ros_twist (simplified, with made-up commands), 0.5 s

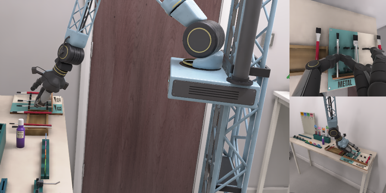R 718 -93 748, 50 -11 -86, 24 -94 26, 0, tips 0 -5 170, 30 104 172, 0 9 177, -30 106 172. Camera 204 1550 1310, 3 -96 -28, -99 -7 11

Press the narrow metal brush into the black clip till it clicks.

twist: {linear: {x: -0.010, y: 0.026, z: 0.087}, angular: {x: 0.02, y: 0.01, z: 0.00}}
gripper: {position: 0.012}
thumb: {thumb_x: 0.000, thumb_y: -0.049, thumb_z: 0.019}
index: {index_x: 0.000, index_y: 0.039, index_z: -0.028}
middle: {middle_x: 0.000, middle_y: 0.071, middle_z: 0.032}
ring: {ring_x: 0.000, ring_y: 0.026, ring_z: -0.022}
